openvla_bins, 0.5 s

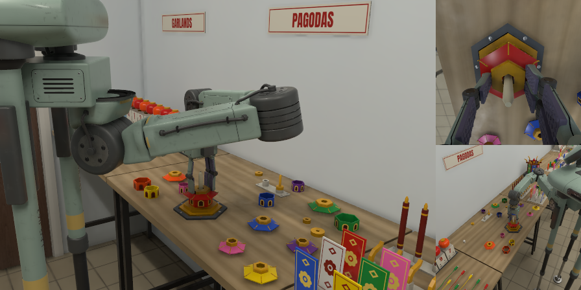R -50 116 1177, -1 96 27, 83 -14 53, 49. Base. Camera 507, 1 -96 -27

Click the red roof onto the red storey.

129 131 129 128 128 128 84 128 128 128
